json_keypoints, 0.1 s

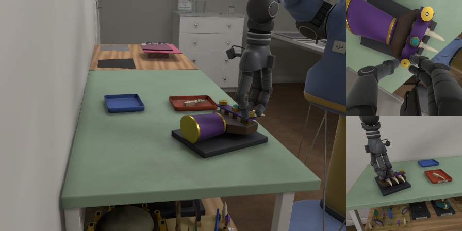R 721 95 923, 0 -1 -100, -95 -31 1, 24, tips 0 -24 177, 15 22 178, -15 23 178. Camera 1366 749 1225, -49 -80 -34, -86 51 3
{"arm": {"points": [721.1, 96.0, 1042.6, 741.6, 101.8, 922.4, 699.7, 87.9, 922.7], "thumb": [0.0, -23.9, 177.0], "index": [15.2, 22.5, 178.3], "middle": [-15.2, 22.9, 178.4]}}

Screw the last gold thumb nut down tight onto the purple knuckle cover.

{"arm": {"points": [720.3, 97.0, 1042.2, 735.1, 112.1, 922.1, 704.0, 80.9, 922.4], "thumb": [0.0, -24.0, 177.0], "index": [15.2, 22.3, 178.2], "middle": [-15.2, 23.1, 178.4]}}
